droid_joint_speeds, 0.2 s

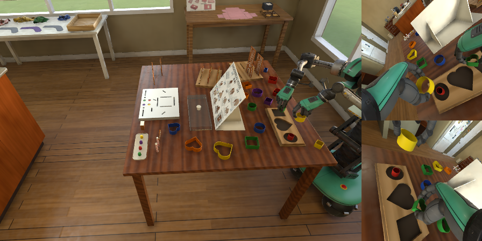R joints 81 74 -61 113 78 -63 19, 544 -268 108, 0 3 -100, 94 35 1, 29, tips 15 24 124, 24 69 125, 6 67 125, -10 43 56, -22 42 50. L joints 103 8 -69 78 60 -83 42, 594 -100 200, 0 -1 -100, -91 41 0, 46, tips 15 -16 125, 24 -77 126, 6 -77 125, -10 -43 56, -22 -42 51. Torso joints 166. Base. Camera 1552 505 1033, -27 -68 -68, -92 39 -3

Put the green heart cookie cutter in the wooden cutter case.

[0.04, -0.54, -0.05, 0.10, -0.46, -0.26, 0.50, 0.86, 0.000, 0.000, 0.000, 0.000, 0.000, 0.000, 0.000, 0.000, 0.000, 0.000, 0.000, 0.000, 0.000, 0.000, 0.000, 0.00, 0.00, 0.00, 0.00, 0.00, 0.00, 0.00, 0.68, 0.000, 0.000, 0.000, 0.000, 0.000, 0.000, 0.000, 0.000, 0.000, 0.000, 0.000, 0.000, 0.000, 0.000, 0.000, 0.000, 0.000, 0.000, 0.00]
